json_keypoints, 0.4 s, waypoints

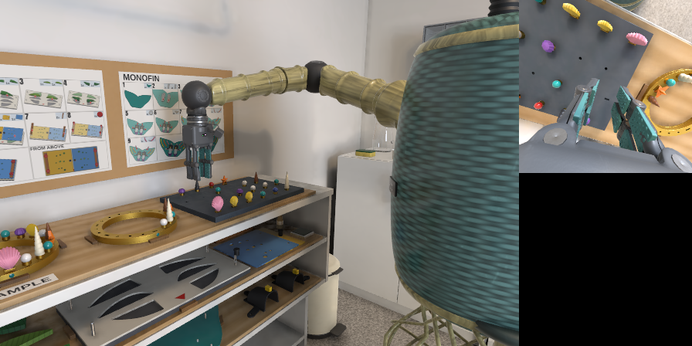R 709 -279 945, 1 1 -100, 45 90 1, 33. Base. Camera 332 661 1162, 19 -96 -21, -98 -20 0
{"arm": {"points": [708.6, -279.6, 1064.9, 697.6, -302.9, 944.7, 721.4, -255.1, 945.1]}, "base": [0.0, 0.0, 0.000]}

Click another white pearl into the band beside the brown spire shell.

{"arm": {"points": [614.4, -410.3, 1054.3, 605.2, -434.5, 934.2, 625.0, -384.9, 934.5]}}
